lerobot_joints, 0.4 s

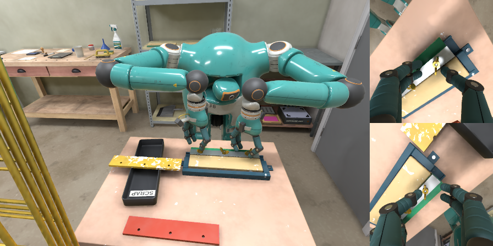R joints 100 56 -72 119 94 -88 -138, 397 -100 70, -1 -1 -100, -73 -69 1, 36, tips 0 -27 146, 12 26 147, -12 26 146. L joints 89 47 -62 114 -94 97 128, 408 72 49, -2 0 -100, 73 68 -1, 36, tips 0 27 145, 12 -26 147, -12 -26 147. Torso joints 443. Base. Camera 980 -70 525, -84 -10 -53, -10 99 -4
{"right_j1.pos": 99.9, "right_j2.pos": 56.2, "right_j3.pos": -72.3, "right_j4.pos": 119.4, "right_j5.pos": 93.6, "right_j6.pos": -88.2, "right_j7.pos": -138.5, "right_grip.pos": 28, "right_thumb_x.pos": 0.0, "right_thumb_y.pos": -27.1, "right_thumb_z.pos": 145.5, "right_index_x.pos": 11.5, "right_index_y.pos": 25.7, "right_index_z.pos": 146.9, "right_middle_x.pos": -11.5, "right_middle_y.pos": 25.7, "right_middle_z.pos": 146.3, "left_j1.pos": 89.4, "left_j2.pos": 46.7, "left_j3.pos": -61.6, "left_j4.pos": 113.9, "left_j5.pos": -94.2, "left_j6.pos": 97.4, "left_j7.pos": 128.0, "left_grip.pos": 29, "left_thumb_x.pos": 0.0, "left_thumb_y.pos": 27.3, "left_thumb_z.pos": 145.3, "left_index_x.pos": 11.5, "left_index_y.pos": -26.1, "left_index_z.pos": 146.7, "left_middle_x.pos": -11.5, "left_middle_y.pos": -26.1, "left_middle_z.pos": 146.8, "t1.pos": 442.9, "forward.pos": 0.0, "left.pos": 0.0, "turn_left.pos": 0.0}

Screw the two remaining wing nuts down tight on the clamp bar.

{"right_j1.pos": 98.3, "right_j2.pos": 55.1, "right_j3.pos": -73.4, "right_j4.pos": 118.0, "right_j5.pos": 91.2, "right_j6.pos": -87.1, "right_j7.pos": -139.3, "right_grip.pos": 28, "right_thumb_x.pos": 0.0, "right_thumb_y.pos": -27.3, "right_thumb_z.pos": 145.5, "right_index_x.pos": 11.5, "right_index_y.pos": 26.5, "right_index_z.pos": 146.8, "right_middle_x.pos": -11.5, "right_middle_y.pos": 26.0, "right_middle_z.pos": 146.3, "left_j1.pos": 89.4, "left_j2.pos": 46.7, "left_j3.pos": -61.6, "left_j4.pos": 114.0, "left_j5.pos": -94.2, "left_j6.pos": 97.3, "left_j7.pos": 128.0, "left_grip.pos": 29, "left_thumb_x.pos": 0.0, "left_thumb_y.pos": 27.3, "left_thumb_z.pos": 145.2, "left_index_x.pos": 11.5, "left_index_y.pos": -25.9, "left_index_z.pos": 147.0, "left_middle_x.pos": -11.5, "left_middle_y.pos": -26.4, "left_middle_z.pos": 146.7, "t1.pos": 443.0, "forward.pos": 0.0, "left.pos": 0.0, "turn_left.pos": 0.0}
